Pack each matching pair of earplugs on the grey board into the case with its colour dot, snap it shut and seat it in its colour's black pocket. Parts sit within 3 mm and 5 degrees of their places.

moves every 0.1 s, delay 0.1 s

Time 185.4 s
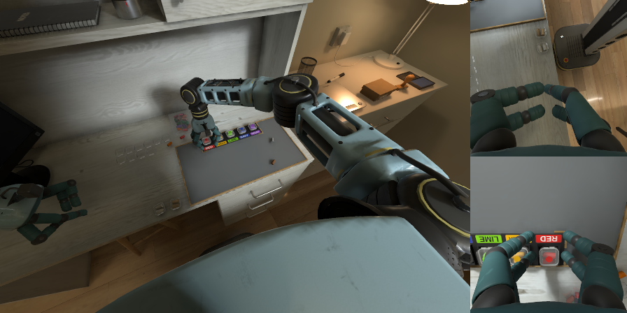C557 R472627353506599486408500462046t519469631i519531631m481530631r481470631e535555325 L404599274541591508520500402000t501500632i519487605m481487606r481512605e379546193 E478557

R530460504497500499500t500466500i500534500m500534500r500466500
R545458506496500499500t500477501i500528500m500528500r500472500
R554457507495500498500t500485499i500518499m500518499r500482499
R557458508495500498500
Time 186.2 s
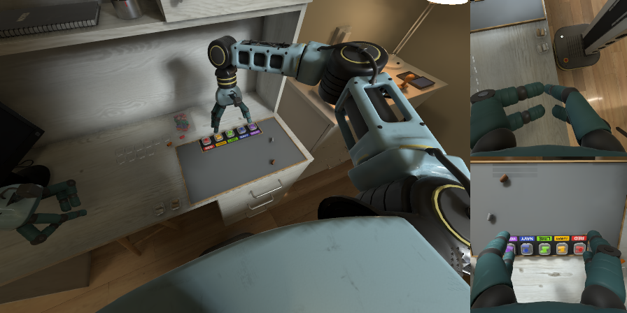C557 R499603357508597479408499462112t519434631i519566631m481566631r481434631e559543327 L404599274541591508520500402000t501500632i519487605m481487606r481512605e378546193 E478557

R506495500498500499500
hold
hold
hold
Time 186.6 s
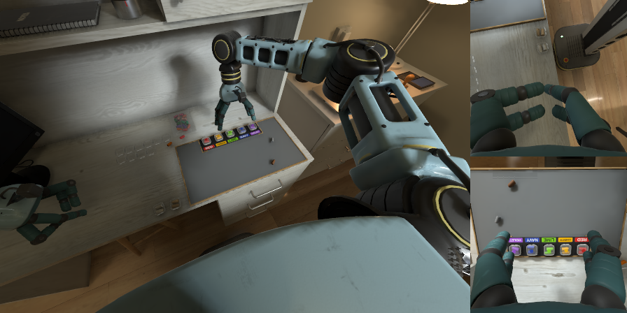C557 R500601357509597477408499462112t519434631i519566631m481566631r481434631e559542327 L404599274541591508520500402000t501500632i519487605m481487606r481512605e378546193 E478557

hold
Lt502510503i500495508m500495508r500506508
Lt507530507i500479522m500479522r500522522
Lt512550503i500459526m500459525r500541526
Lt514549498i500453518m500453518r500547518
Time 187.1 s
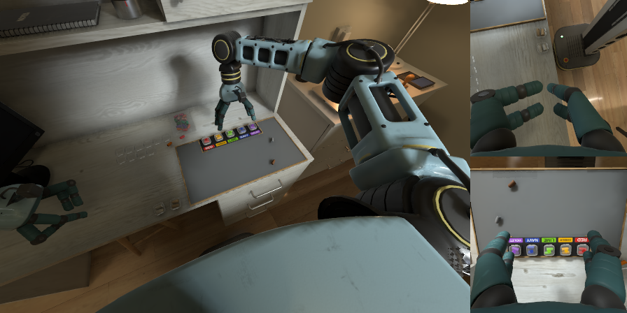C557 R500601357509597477408500462112t519434631i519566631m481566631r481434631e559542327 L404599274541591508520500402024t505518638i519477619m481477620r481523619e378546193 E478557

Lt509537494
Lt505521494i500480500m500480500r500520500
Lt503510496i500492499
Lm500497499r500503499
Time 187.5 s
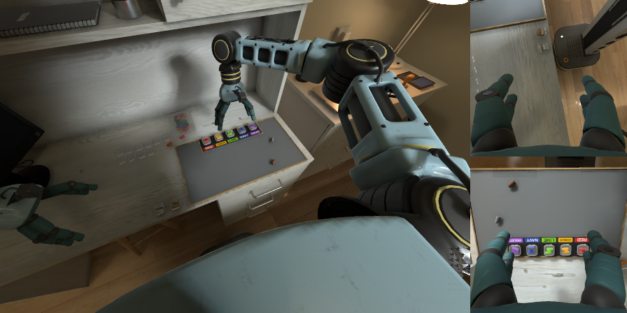C557 R500601357509597477408500462112t519434631i519566631m481566631r481434631e559542327 L404599274541591508520500402111t517563633i519436632m481436632r481565632e378546193 E478557

hold
hold
hold
hold
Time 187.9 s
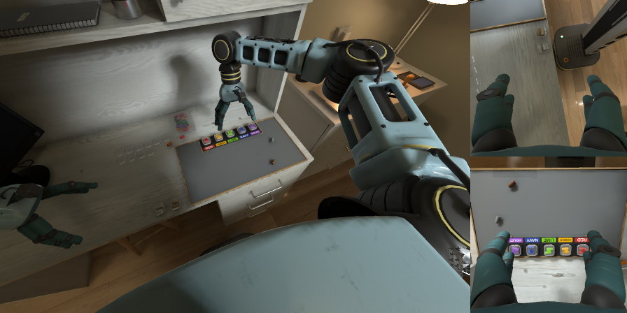C557 R500601357509597477408500462112t519434631i519566631m481566631r481434631e559542327 L404599274541591508520500402111t518566631i519434631m481434631r481566631e378546193 E478557

hold
hold
hold
hold
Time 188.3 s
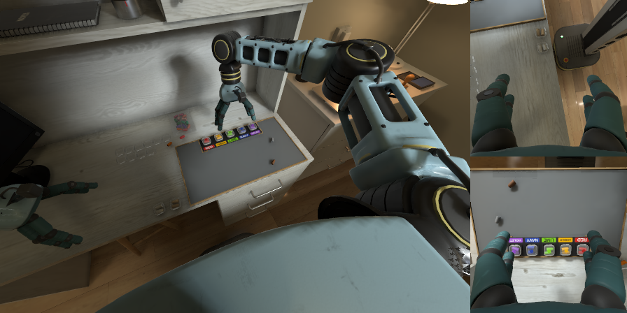C557 R500601357509597477408500462112t519434631i519566631m481566631r481434631e559542327 L404599274541591508520500402111t518566631i519434631m481434631r481566631e378546193 E478557

done
